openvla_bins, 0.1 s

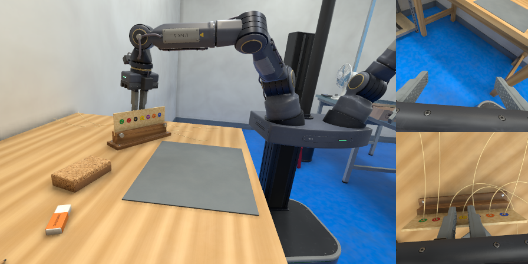R -199 -76 745, -17 91 38, 64 -19 74, 18. L 638 -17 654, -74 65 -20, -54 -39 75, 110. Camera 1077, 7 -95 -31

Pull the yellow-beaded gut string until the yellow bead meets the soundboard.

128 133 129 128 128 128 42 128 128 128 128 128 128 255
